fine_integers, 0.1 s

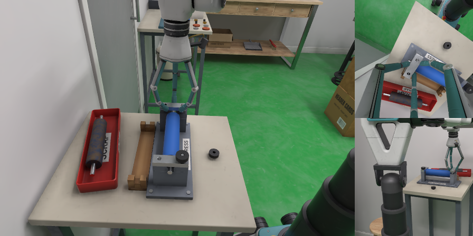R 490 -237 107, 0 0 -100, 16 99 0, 32, tips 0 -19 200, 20 13 199, -20 13 200. Camera 569 295 468, -14 -79 -60, -99 14 3
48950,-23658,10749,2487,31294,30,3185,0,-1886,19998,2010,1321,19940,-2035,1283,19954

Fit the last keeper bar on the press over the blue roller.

48922,-23621,10020,2489,31290,33,1720,0,-670,19660,1631,390,19719,-1615,398,19777
